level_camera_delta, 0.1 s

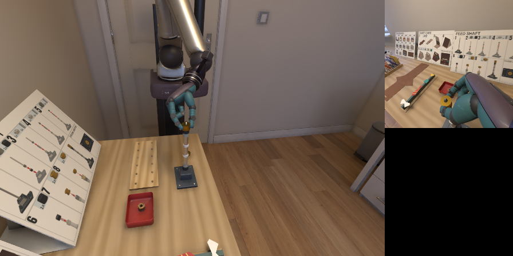R -11 312 500, 26 72 -64, -92 0 -38, 7, tips 17 31 125, 15 62 125, 7 45 64, -10 43 57, -22 42 52. Camera 533, 2 54 84, 100 -3 0

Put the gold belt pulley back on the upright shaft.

R499500501500500500499t500499500i500501500m500500502r500499501l500499500
